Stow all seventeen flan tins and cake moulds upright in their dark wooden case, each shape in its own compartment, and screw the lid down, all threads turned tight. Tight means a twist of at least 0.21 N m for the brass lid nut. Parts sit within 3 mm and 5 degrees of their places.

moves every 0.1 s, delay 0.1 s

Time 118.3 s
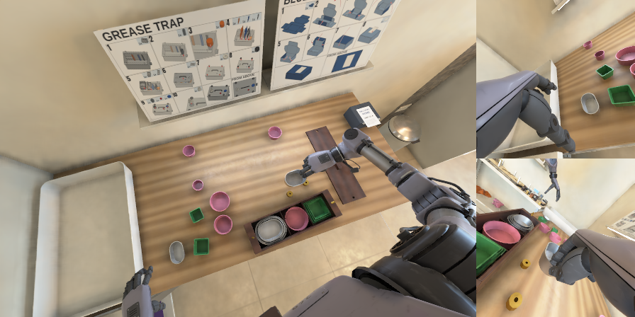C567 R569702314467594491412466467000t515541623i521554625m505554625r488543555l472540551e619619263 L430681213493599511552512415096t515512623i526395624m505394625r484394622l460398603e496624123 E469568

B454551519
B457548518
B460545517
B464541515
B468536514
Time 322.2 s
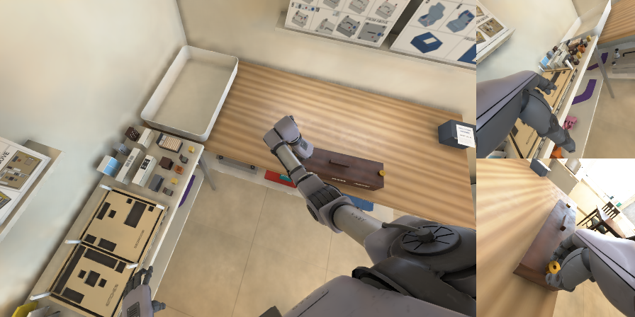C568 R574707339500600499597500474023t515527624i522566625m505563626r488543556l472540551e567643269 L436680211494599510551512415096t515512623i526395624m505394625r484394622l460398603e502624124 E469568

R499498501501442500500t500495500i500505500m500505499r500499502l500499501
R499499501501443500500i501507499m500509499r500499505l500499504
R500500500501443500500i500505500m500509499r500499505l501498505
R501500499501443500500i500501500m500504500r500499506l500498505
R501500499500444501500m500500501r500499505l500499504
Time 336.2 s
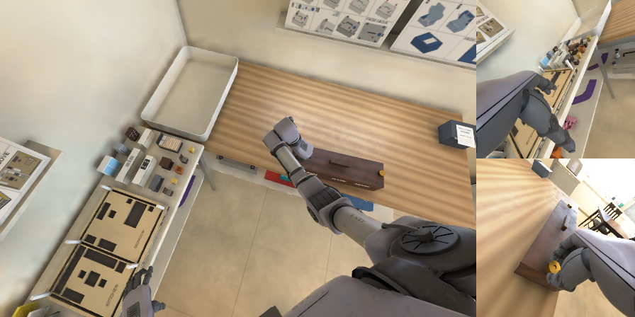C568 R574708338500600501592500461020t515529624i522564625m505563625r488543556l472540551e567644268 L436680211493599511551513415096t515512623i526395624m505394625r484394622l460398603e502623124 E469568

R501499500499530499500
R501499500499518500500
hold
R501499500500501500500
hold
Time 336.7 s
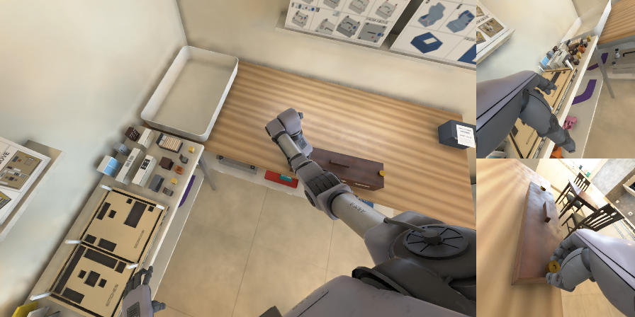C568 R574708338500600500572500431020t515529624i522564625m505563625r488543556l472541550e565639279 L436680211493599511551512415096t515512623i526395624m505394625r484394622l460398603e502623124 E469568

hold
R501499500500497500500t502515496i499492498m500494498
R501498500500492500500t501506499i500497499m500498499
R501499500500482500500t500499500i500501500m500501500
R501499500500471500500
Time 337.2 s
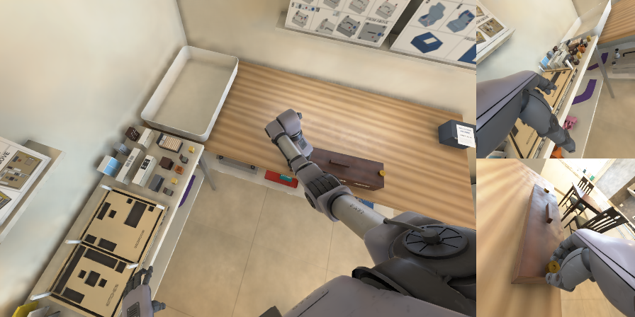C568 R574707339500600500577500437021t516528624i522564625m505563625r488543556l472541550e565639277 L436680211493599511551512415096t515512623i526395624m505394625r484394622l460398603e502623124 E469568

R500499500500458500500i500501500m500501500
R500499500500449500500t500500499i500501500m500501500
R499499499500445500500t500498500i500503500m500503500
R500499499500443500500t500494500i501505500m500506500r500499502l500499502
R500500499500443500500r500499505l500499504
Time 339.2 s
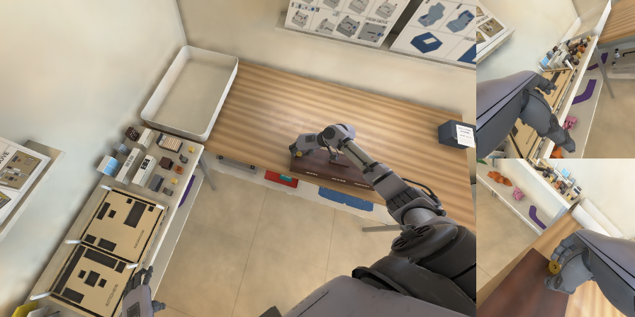C568 R575707339502600501400502497034t515522624i523571625m505571625r489540566l473537560e612628269 L436680211493599511551512415096t515512623i526395624m505394625r484394622l460398603e502623124 E469568

R498499500498443501500
R498499500498442500500
R498499500498443499500
R498498500498448499500
R498498499498454499500
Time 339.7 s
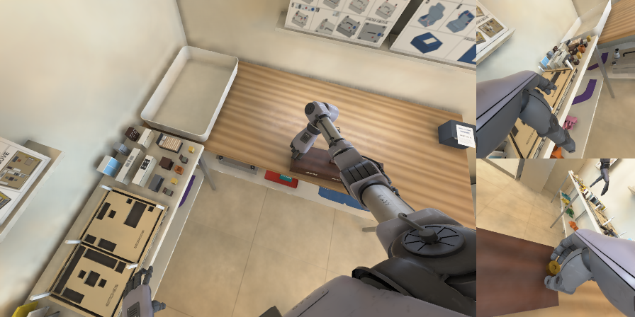C568 R574707339500600501442501419034t515522624i523571625m505571625r489540566l473537560e589631285 L436680211493599511551513415096t515512623i526395624m505394625r484394622l460398603e503624124 E469568

R499499499499460499500
R499500499499469499500
R499500499499481499500
hold
hold
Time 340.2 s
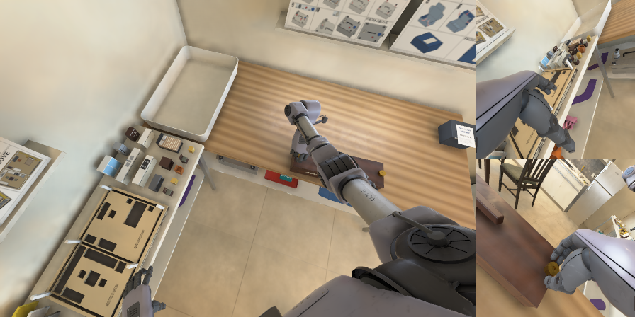C568 R574707338500600500494500400034t515522624i523571625m505571625r489540566l473537560e573631290 L436680211493599511551512415096t515512623i526395624m505394625r484394622l460398603e502623124 E469568

hold
R499501500t500501500i500498500m500499500
R499502501t500504500i500495500m500495500
R499502501500502500500t500508500i499492500m500492500
R500501500500503500500t500510500i500495500m500495500
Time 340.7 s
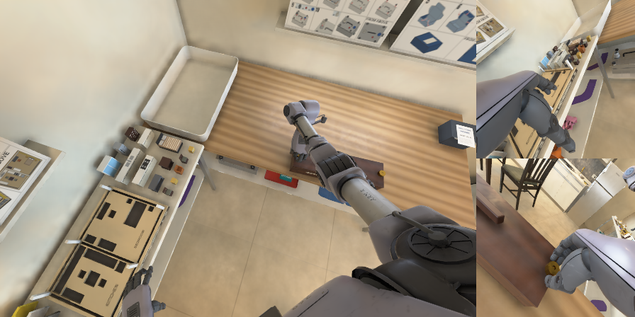C568 R574707339500600500493500400025t515526624i522567626m505566625r489540566l473537560e572630290 L436680211493599511551512415096t515512623i526395624m505394625r484394622l460398603e502623124 E469568

R500500500500505500500t500504500i499494500m500495500
R500500500500509500500i500497499m500498499
R500500500500519500500t501510497i499493498m500495498r500500498l500500498
R500500500500530500500t502518494i499490496m500492496r500500497l500500497
R500500500501542500500t502520494r500500497
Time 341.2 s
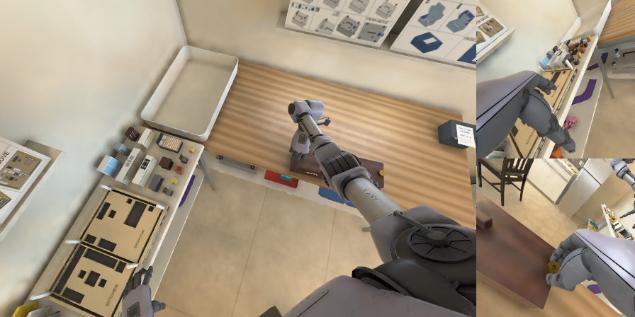C568 R574707339501600500472500404021t515528624i522565626m505564625r489540565l473537559e575630290 L436680211494599511551512415096t515512623i526395624m505394625r484394622l460398603e502623124 E469568

R500500500501552500500t503520494i499489497m500491497r500500497l500500497
R500500500501556501500r500500497
R500499500500557501500r500500497l500500498
R500500500501557501500r500500497l500500498
R500500500501556501500
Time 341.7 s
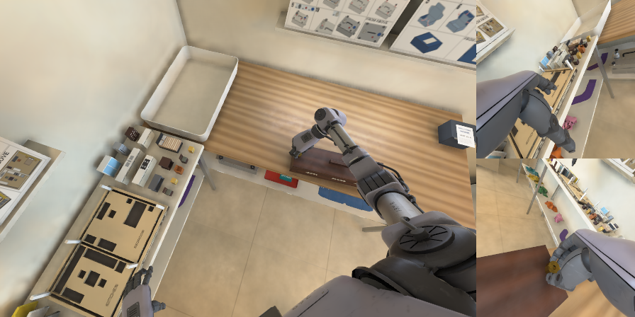C568 R574708339502600499402502479020t515529624i522564625m505563625r489540560l473537554e606630273 L436680211494599511551512415096t515512623i526395624m505394625r484394622l460398603e502623123 E469568

R500500500501554501500r500501497l500501498
R500500500501554501500
R500500499502551500500
R500500499502547500500r500501499l500501499
R500500500502547500500
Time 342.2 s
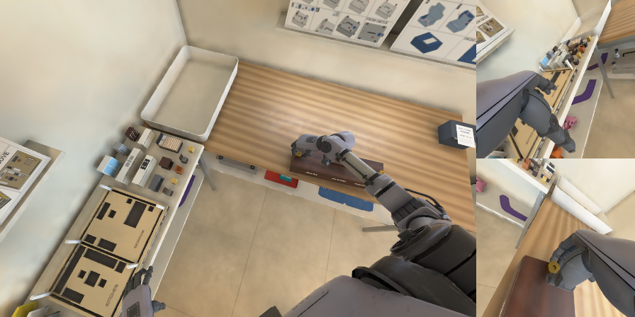C568 R574707339501600498420502560020t515529624i522564625m505563625r488541557l473538553e619628257 L436680211494599511551512415096t515512623i526395624m505394625r484394622l460398603e502623123 E469568

R499500500502547500500
R499500500502548499500r500501499l500501499
R499500500501550499500
R499500500501555499500
R499500500501557499500
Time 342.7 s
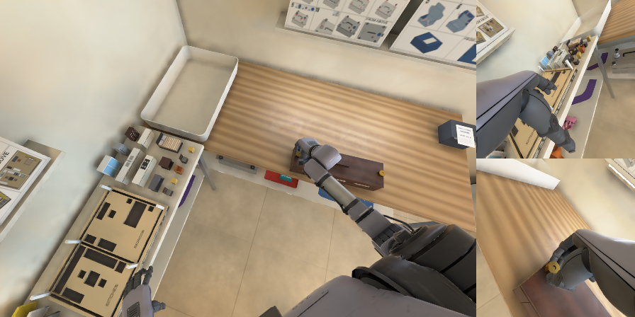C568 R574708339499600499505501600020t514529624i522564625m505563625r488543555l472540551e603642240 L436680211493599511551512415096t515512623i526395624m505394625r484394622l460398603e502623124 E469568

R499499500501559498500
R499499500501558498500
R499499500500558498500
R499499501500557499500
R499499501500558499500
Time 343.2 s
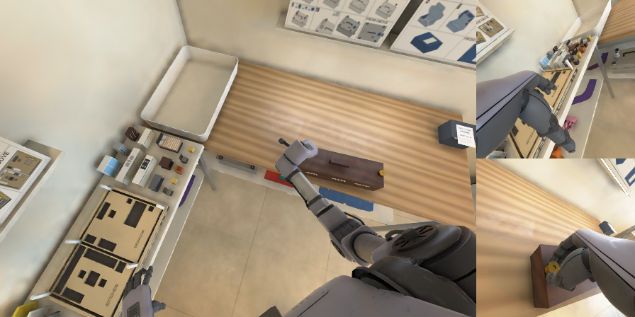C568 R574708338499600500584501554020t514529624i522564626m505563625r488543555l472540551e583648246 L436680210493599511551512415096t515512623i526395624m505394625r484394622l460398603e502623124 E469568

R499499501499557499500
R499499501499557499500
R499499501499552499500
R499499501499544499500t505520493
R499499500499536499500
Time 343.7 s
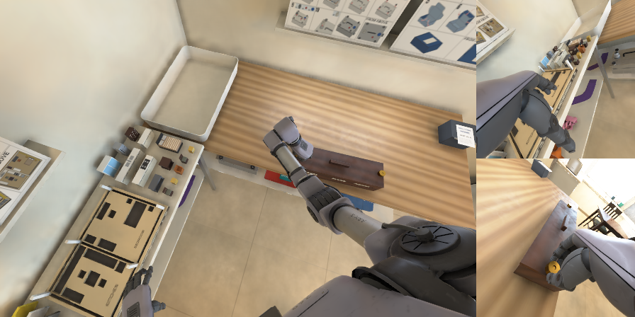C568 R574708339500600501592500460019t514529624i522564626m505563625r488543555l472540551e567644268 L436680210493599511551512415096t515512623i526395624m505394625r484394622l460398603e502623124 E469568

R500498500499529500500
R500498501499518500500
R500499501
hold
hold
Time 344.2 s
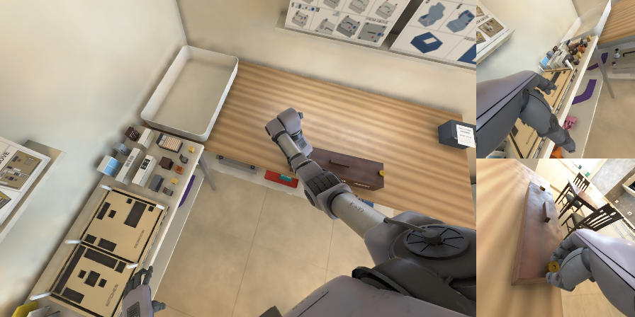C568 R574708338501600499572499431019t516529624i522564626m505563625r488543555l472540551e565639279 L436680210493599511551512415096t515512623i526395624m505394625r484394622l460398603e502623124 E469568

hold
hold
R500498501t502519494m500491496
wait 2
R500498501501497500500t501511497i499493498m500495498
R501498501501493500500t500501500i500499500m500499500
R500498501500483500500t500499500i500501500m500501500
R500498502500471500500
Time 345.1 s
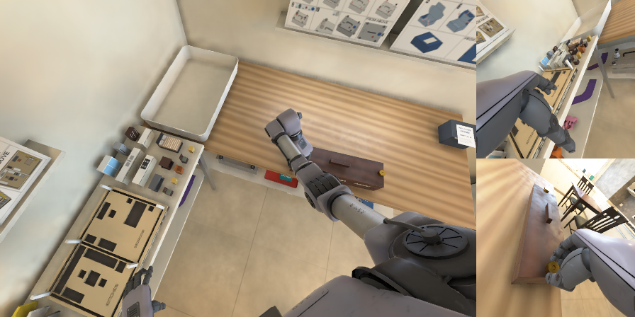C568 R574707339501600500580499440022t516528624i522565626m505565626r488543555l472540551e565640276 L436680211494599511551512415096t515512623i526395624m505394625r484394622l460398603e502623124 E469568

R500500500500458500500i500501500m500500499
R500500499500449500500t500499500i500501500m500500499
R500499499500444500500t500496500i500505500m500504500
R500499500500442500500t500494500i501506500m500507500r500498504l500499504
R500499500500442500500t500496500i500504500r500497506
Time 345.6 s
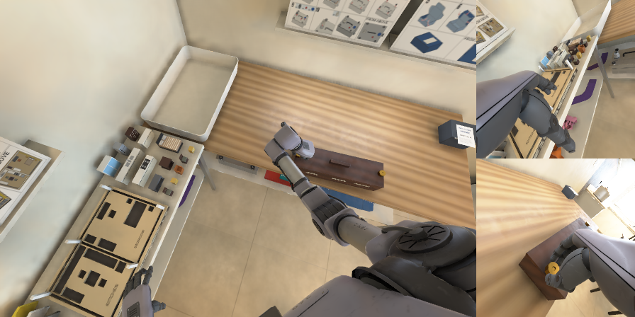C568 R574706339500600500599500516028t516525624i522569626m505568625r488543555l472540551e571647260 L436680211494599511551512415096t515512623i526395624m505394625r484394622l460398603e502624124 E469568

R500500499500443500500m500502500r500497507l500499505
R501500500500442501500t499500500r500499506l500499504
R501501500500444501500r500500504l500499504
R501500500500443501500r500501503
R500500499500443502500
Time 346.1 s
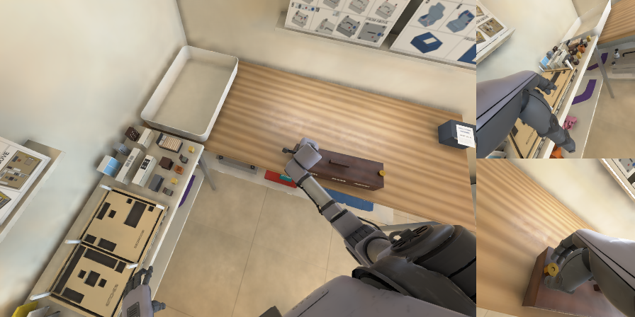C568 R574706339502600499526500596034t515522624i523572626m505571625r489540565l473538559e597644240 L436680211494599511551512415096t515512623i526395624m505394625r484394622l460398603e502623123 E469568

R500500500500444502500r500500501
R501500501500447502500
R501500501500450502500
R501500500499453502500
R501500500498455501500
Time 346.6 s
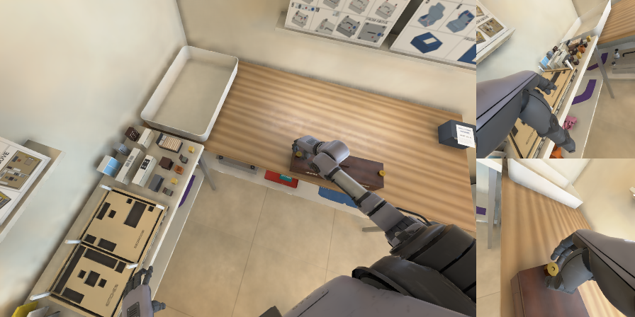C568 R574707339502600500436501577034t515522624i523572626m505571625r489540566l473538559e617632249 L436680211494599511551512415096t515512623i526395624m505394625r484394622l460398603e502623123 E469568

R500499501498454501500
R500499501499453501500
R500498501499450502500
R500498501498446501500
R499498501498444501500
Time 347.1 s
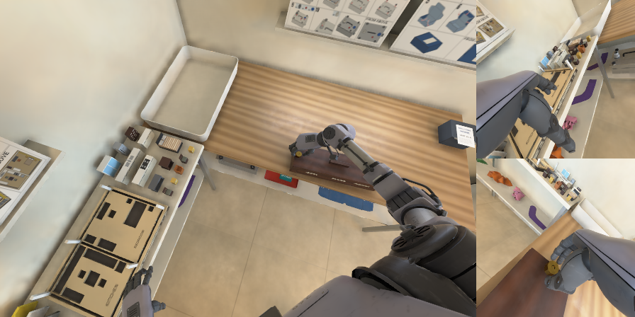C568 R575707339502600502400502499034t515522624i523572626m505571625r489540566l473538559e613628268 L436680211493599511551512415096t515512623i526395624m505394625r484394622l460398603e502623124 E469568

R498499500497442501500
R499499499497443500500
R498499499498444499500
R498499499498448499500
R498498499498454499500
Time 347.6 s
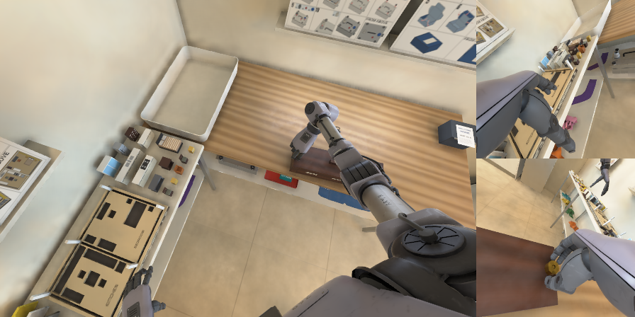C568 R574707339500600502442501418034t515522624i523572626m505571625r489540566l473538559e590631285 L436680211493599511551512415096t515512623i526395624m505394625r484394622l460398603e503624124 E469568

R499498499498462499500
R499499499499468498500
R499500500499481498500
hold
R500499500
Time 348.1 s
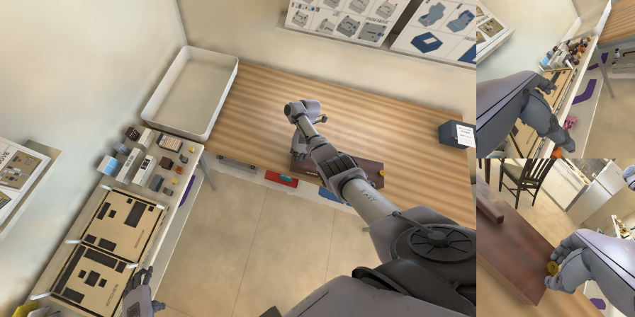C568 R574706339500600500493500400034t515522624i523572626m505571625r489540566l473538559e573630290 L436680210493599510551512415096t515512623i526395624m505394625r484394622l460398603e502624124 E469568

hold
hold
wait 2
R500501499
hold
hold
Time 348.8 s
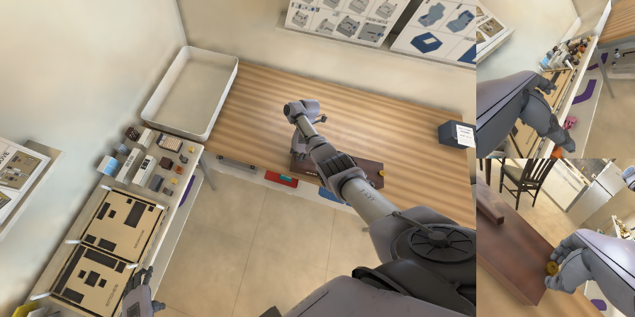C568 R574706339501600500493500400034t515522624i523572626m505571625r489540566l473538559e573630290 L436680211494599511551512415096t515512623i526395624m505394625r484394622l460398603e502623124 E469568

hold
R500502500500500501500t500503500i500495499m500497500
R500503499500501501500t500507500i499493499m500493500
Rt500509500
R500501500500502500500t500504500i500496500m500494500
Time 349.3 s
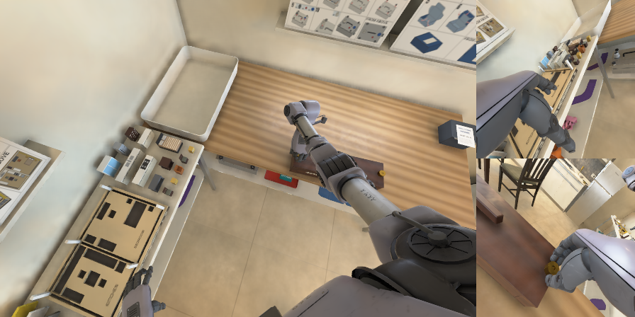C568 R574707338500600500492500400025t515527624i522566625m505567626r489540566l473538559e573630290 L436680211494599511551512415096t515512623i526395624m505394625r484394622l460398603e502623124 E469568

R500500500500505500500t501500500i500501500m500497500
R500500500500510500500t501507498i500497499m500497498r500500499
R501500500500519500500t501515496i499493498m500495497r500500497l500500497
R501500500500529500500t501511497i500495499m500497498
R501501499500542500500t502512497i500494499m500497499r500500497
